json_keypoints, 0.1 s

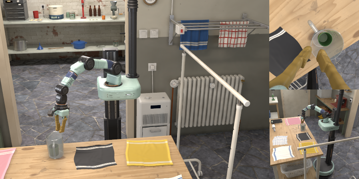R 336 -313 175, 11 -12 -99, -77 -64 0, 14. Camera 1840 -130 1019, -91 14 -39, 15 99 0
{"arm": {"points": [323.1, -298.8, 293.0, 348.8, -302.6, 174.6, 322.6, -324.3, 174.5]}}

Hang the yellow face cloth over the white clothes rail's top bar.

{"arm": {"points": [352.4, -257.3, 286.4, 382.9, -250.5, 167.9, 347.4, -285.7, 167.3]}}
